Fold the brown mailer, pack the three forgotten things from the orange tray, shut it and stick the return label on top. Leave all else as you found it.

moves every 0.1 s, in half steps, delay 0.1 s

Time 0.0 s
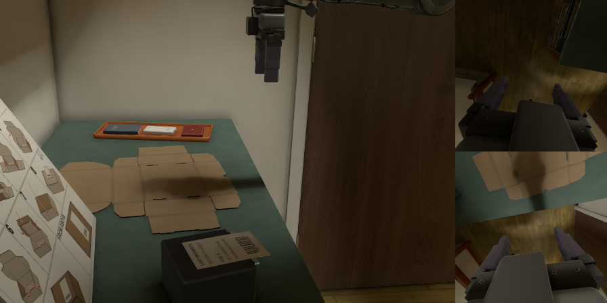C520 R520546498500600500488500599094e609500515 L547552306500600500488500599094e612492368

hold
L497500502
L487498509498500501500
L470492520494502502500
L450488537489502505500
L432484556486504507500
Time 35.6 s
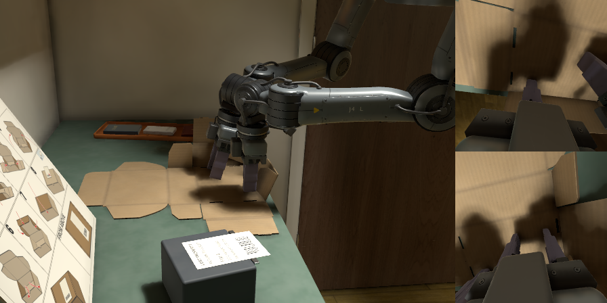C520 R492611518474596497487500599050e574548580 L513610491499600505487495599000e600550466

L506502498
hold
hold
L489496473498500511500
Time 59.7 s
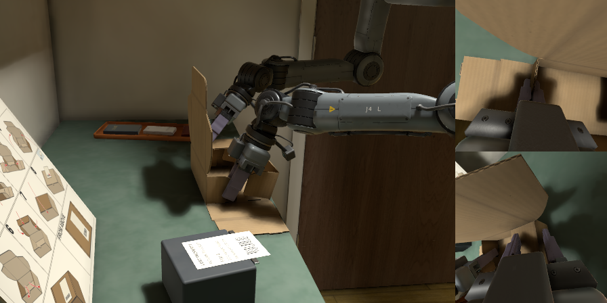C520 R486594528443569456482542589047e599552588 L500608478456589492480499598007e598546432

hold
R498514497514498503497
R496526493528496505500
R495530496533498506496
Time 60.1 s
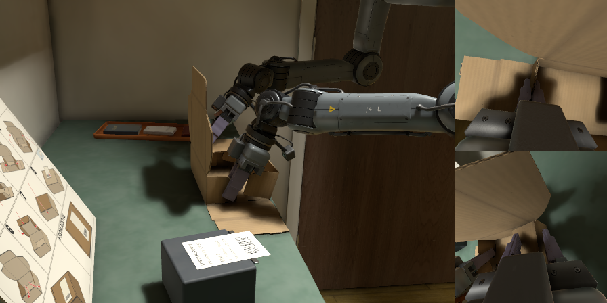C520 R486595528443571460480536591046e599552588 L500608478456589492480499598007e598546432

R500532500535500505496
R503542505537502504500
R503552508537502504496
R503556512541502504500
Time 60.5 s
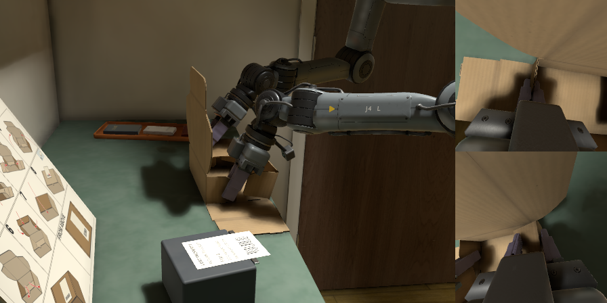C520 R485595527437574475478514597041e594551593 L500608478456589492480499598007e599546432

R501560516546502503496
R502502499493500497510 L502500499500500500500
hold
hold
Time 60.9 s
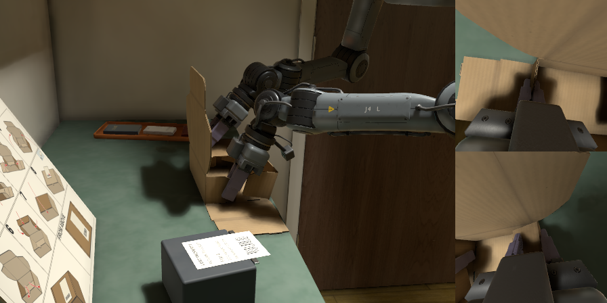C520 R485594527436574477478511597038e591551595 L500608478456589492480499598007e599546432

hold
R498502501503500501496
hold
hold
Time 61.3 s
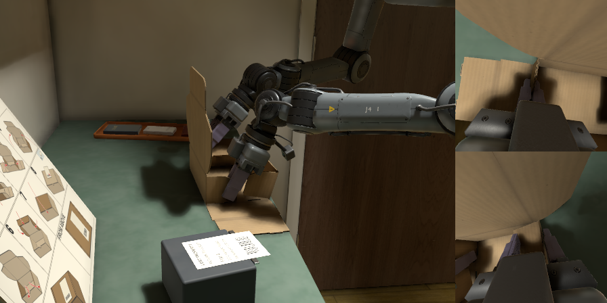C520 R485595527436574478478510597050e592551594 L500608478456589492480499598007e598546432

hold
R499502503502500499496
hold
R500504500500500500497
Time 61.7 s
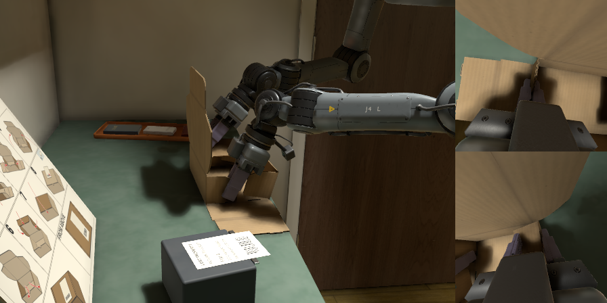C520 R485595527436574478478509597043e592551594 L500608478456589492480499598007e598546432

hold
R502504499
L500500500500500500525
hold
hold
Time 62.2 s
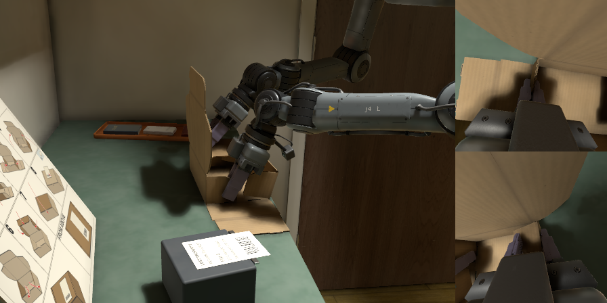C520 R485595527436574478478509597041e592551594 L500608478457590492480499598006e598546432

hold
hold
hold
hold
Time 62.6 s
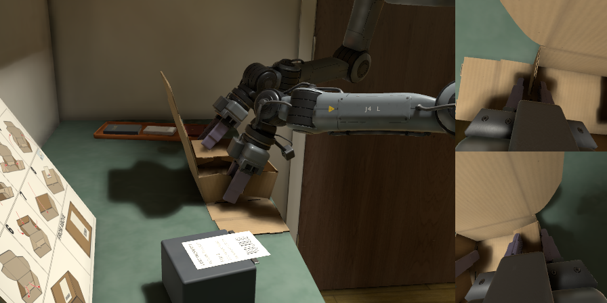C520 R485595527436574478478509597041e592551594 L500608478456590492480499598032e598546432

hold
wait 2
L506500501
L522496504
L539490505500498500500
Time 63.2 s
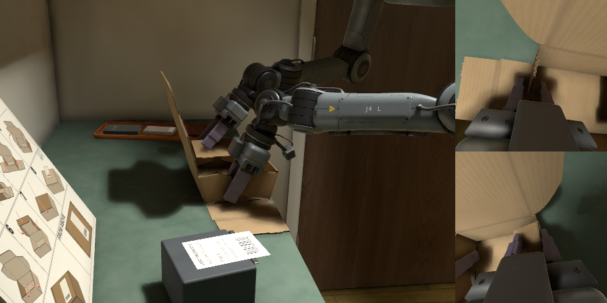C520 R485595527436574478478509597041e592551594 L501608478456589492480499598032e599546432

L548488506498496501500
L548488506
L545488506
L541490506500498500500
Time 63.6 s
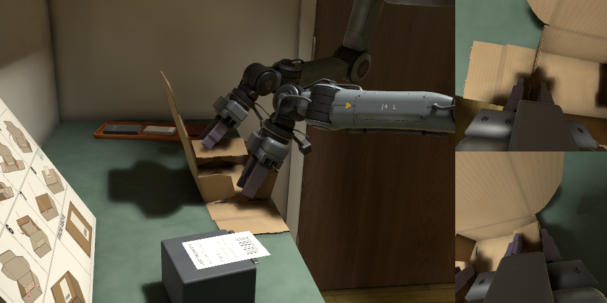C520 R485595527436574478478509597041e592551594 L511605479456589490478500598032e603545427

L525496505
hold
L500500500
L500500500500500500468
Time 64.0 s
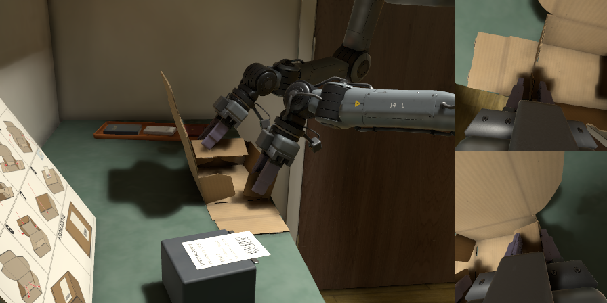C520 R485595527436574478478509597041e592551594 L515604480456589490477500597032e605544423

hold
hold
hold
hold
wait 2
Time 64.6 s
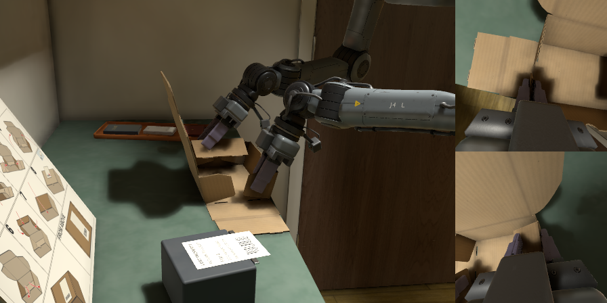C520 R485595527436574478477509597041e592551594 L515604480455589490477499597007e605544423

hold
hold
hold
L500500500501500497500
L497502499502500489500
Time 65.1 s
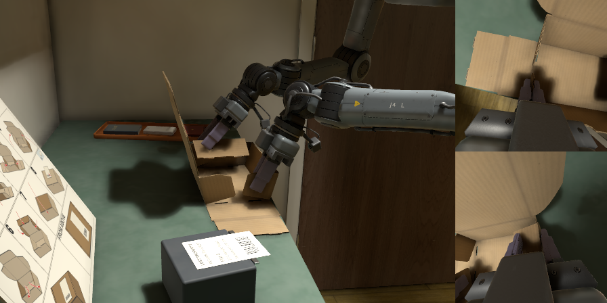C520 R485595527436574478478510597040e592551594 L515604480456589490477499597006e605544424

L494506499504502481500
L496510501506500477500
L494510499504500478500
L494510499504500478500
